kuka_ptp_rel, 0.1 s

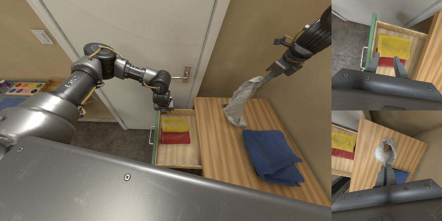R joints 120 38 -119 88 -73 14 98, 613 -357 1186, 21 -2 -98, 63 -76 15, 5. L joints 85 15 -109 104 -69 -25 8, 508 98 937, 27 -3 -96, 15 -99 7, 39. Torso joints 849. Base. Head 12 56. Camera 120 15 1533, 55 12 -83, 21 -98 0

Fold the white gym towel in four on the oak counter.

R: PTP_REL {A1 2.43, A2 -0.56, A3 -0.61, A4 1.50, A5 -0.19, A6 1.96, A7 -0.65}
R: GRIP(0.0)
L: PTP_REL {A1 0.04, A2 0.02, A3 0.01, A4 0.08, A5 -0.04, A6 0.00, A7 0.06}
